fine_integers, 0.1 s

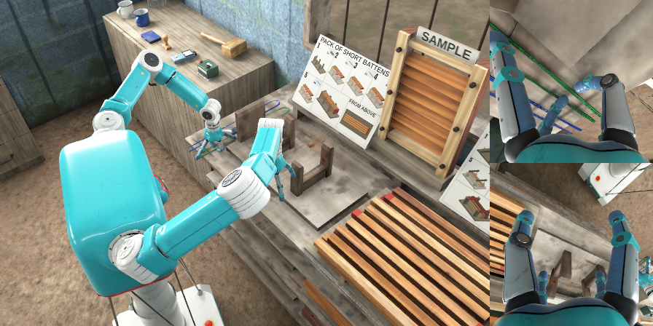R 476 -80 1064, 0 0 -100, 0 100 0, 126, tips 0 -73 123, 72 0 123, 0 72 123, -72 0 123. L 426 405 803, 1 1 -100, 27 -96 0, 17, tips 0 15 112, 95 0 109, 0 -15 111, -96 0 109. Base. Camera 119 -937 2093, 21 67 -71, 93 -36 -6
47643,-7978,106372,12,-31400,1,12610,0,-7255,12322,7237,0,12328,0,7236,12329,-7236,0,12329,42585,40487,80266,-31082,-4243,-106,1746,0,1548,11164,9534,0,10940,0,-1539,11135,-9613,0,10868,0,0,0

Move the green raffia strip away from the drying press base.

47642,-7980,106368,18,-31406,11,12610,0,-7253,12323,7235,0,12329,0,7235,12329,-7235,0,12329,42585,40553,80074,-31100,-4222,-115,1727,0,1600,11164,9650,0,10869,0,-1579,11137,-9608,0,10879,0,0,0
